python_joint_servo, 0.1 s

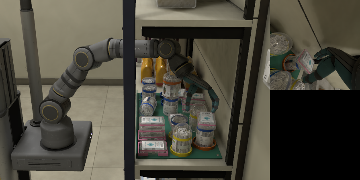R joints 8 28 -18 57 -8 52 -12, 589 -237 127, -3 -41 -91, 97 -24 8, 69, tips 13 -2 105, 18 80 105, 3 80 105. Torso joints 399. Base. Camera 399 -1247 631, -2 92 -40, 100 2 0
arm.servo_j([0.132, 0.482, -0.323, 0.990, -0.132, 0.907, -0.201])
arm.gripper.move(0.069)
arm.move_thumb(0.013, -0.002, 0.105)
arm.move_index(0.018, 0.080, 0.105)
arm.move_middle(0.003, 0.080, 0.105)
torso.move(0.399)
base.move(0.000, 0.000, 0.000)

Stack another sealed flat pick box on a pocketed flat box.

arm.servo_j([0.169, 0.561, -0.283, 0.868, -0.118, 0.950, -0.345])
arm.move_middle(0.003, 0.079, 0.105)
